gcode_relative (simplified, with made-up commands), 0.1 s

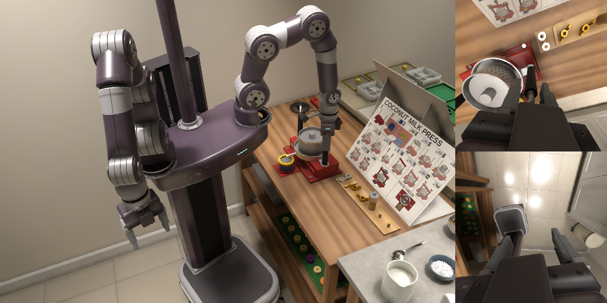R 281 -319 1098, 1 0 -100, -1 -100 0, 78. L 173 445 929, 1 0 -100, 70 -71 1, 39. Base. Camera 931 -422 1831, -68 38 -63, 56 82 -11

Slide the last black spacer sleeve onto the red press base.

T2 G91 G1 X0.0 Y0.0 Z0.0 A0.0 B0.0 C0.0 S60.4
